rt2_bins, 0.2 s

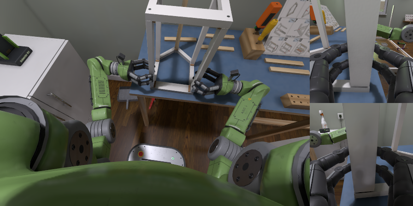R 450 -132 99, 10 99 1, 99 -10 -1, 32, tips 19 -25 144, 18 23 145, -18 24 145, -18 -24 144. L 457 72 102, -2 -100 -2, -100 2 0, 35, tips 18 26 145, 18 -25 146, -18 -28 146, -18 26 145. Base. Camera 94 8 549, 43 6 -90, 13 -99 0

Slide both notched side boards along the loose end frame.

0 128 126 129 128 128 128 221 128 128 128 128 128 128 128 128 128 128 128 128 128 130 128 128 128 128 215 128 128 128 128 128 128 128 128 128 128 128 128 128 128 128
